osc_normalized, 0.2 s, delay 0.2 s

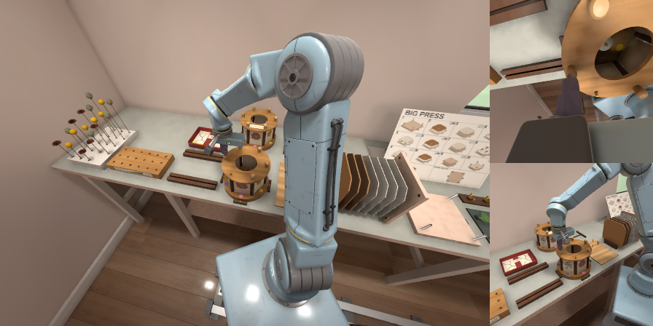R 490 90 988, 1 0 -100, -50 -87 0, 0. Base. Head -18 49. Camera 14 161 1457, 63 -20 -75, -31 -95 0

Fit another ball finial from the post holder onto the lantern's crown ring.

[-0.001, 0.000, -0.043, 0.000, 0.000, 0.000, 1.00, 0.000, 0.000, 0.000, 0.000, 0.000]
